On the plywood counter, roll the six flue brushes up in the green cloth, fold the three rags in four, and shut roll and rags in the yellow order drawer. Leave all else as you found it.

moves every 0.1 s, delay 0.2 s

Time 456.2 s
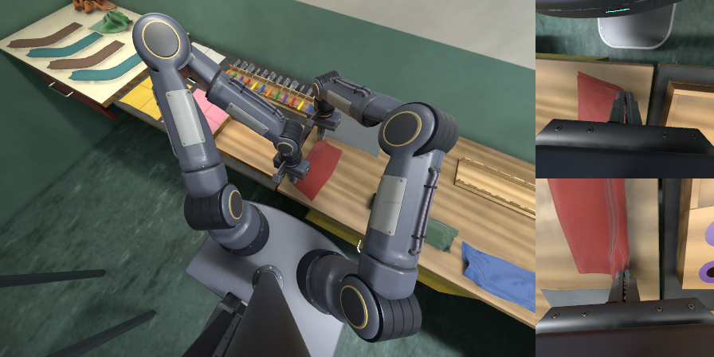C567 R556655366518598489418521553002e569567304 L526655318518598489418521553003e452556343 E530566

L497502501
hold
R500499499
hold
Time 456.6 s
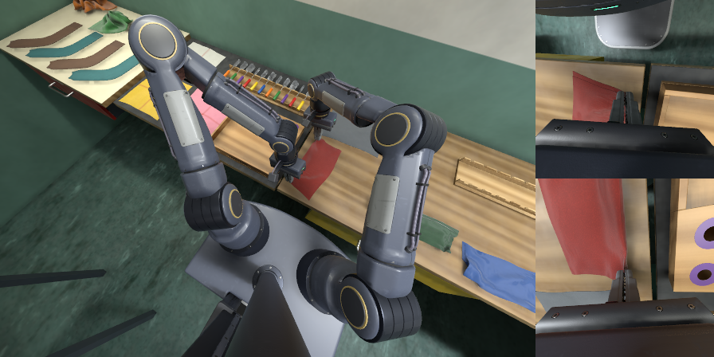C567 R555656367518598489418521553002e568568305 L524656319517598489418521553003e450556343 E530566

hold
hold
hold
R501499498 L501499499
hold
R501499499
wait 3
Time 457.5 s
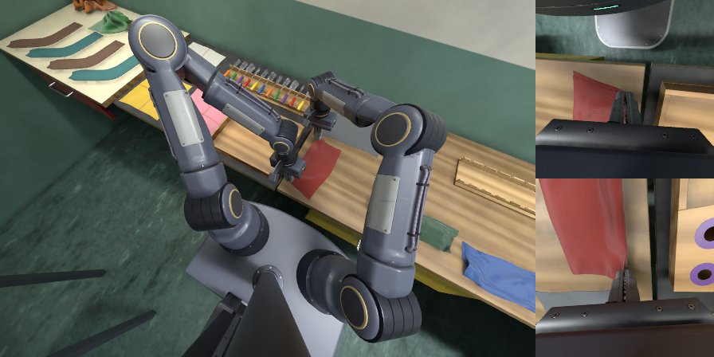C567 R555656367518598489418521553002e568568305 L524656319517598489417521553003e451556343 E530566

hold
R500499499500500500522 L501500499500500500521
hold
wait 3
L500499498
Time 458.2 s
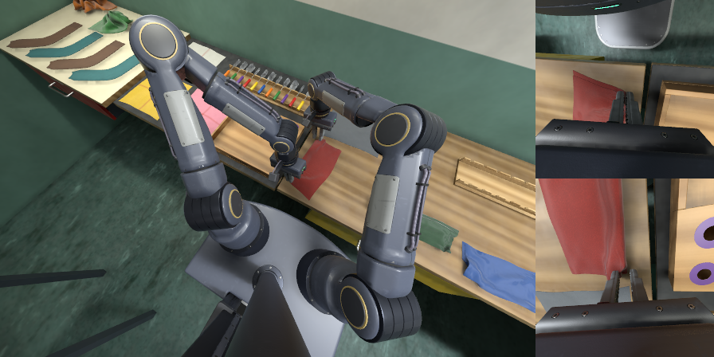C567 R555656367518598489418521553024e568569305 L524656319517598489417521553017e451556343 E530566

hold
hold
R500498499 L500498499
R499494499 L499494500
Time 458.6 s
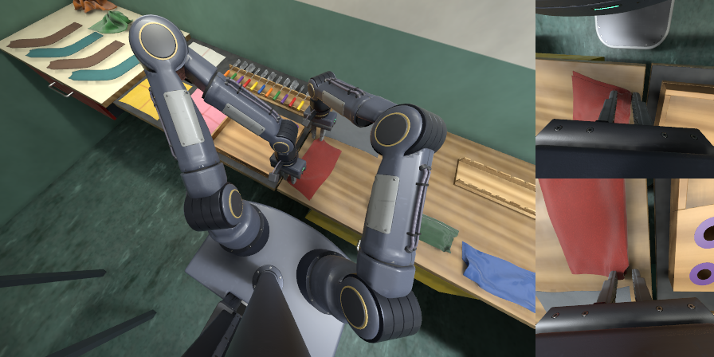C567 R555656367518598489418521553024e568569305 L524656319517598489417521553024e451556343 E530566

R498488500 L498489501
R498482501 L497483503
R502480501501502501500 L499480506501498501500
R510479499503506503500 L503479509502494503500
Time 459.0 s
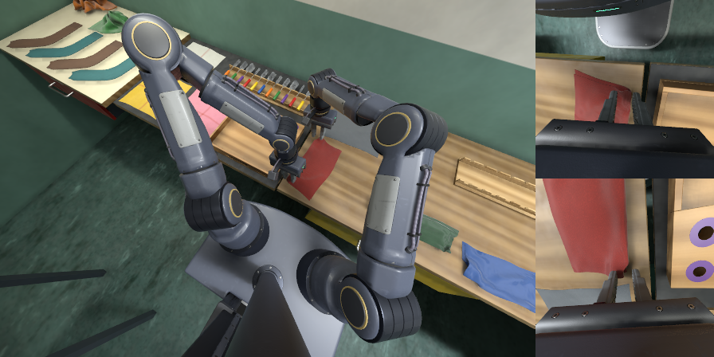C567 R554652367518598489418521553024e567567304 L523652320517598489417521553024e448554340 E530566

R520479497504510505500 L508479512502490506500
R528478496505513506500 L512478516503488508500
R533478495506515507500 L514479520504486509500
R535479495507515507500 L516480522504485509500
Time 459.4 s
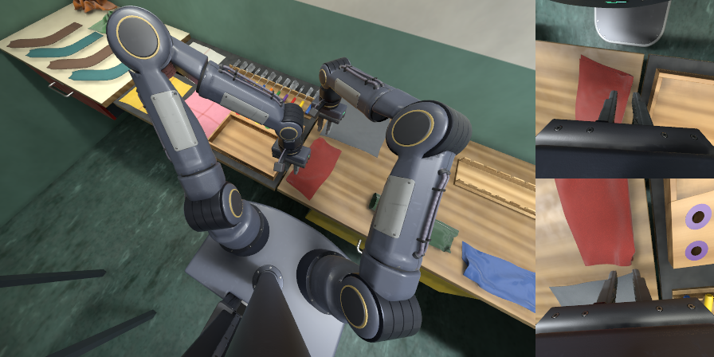C567 R561643367510599492424513564024e574561299 L526643326511599493410513542024e450550337 E530566

R535482495506516506500 L516482523504484508500
R531487497504516504500 L516487523503484505500
R529492497502516502500 L516491524501483503500
R526495498501515501500 L515495524500482501500
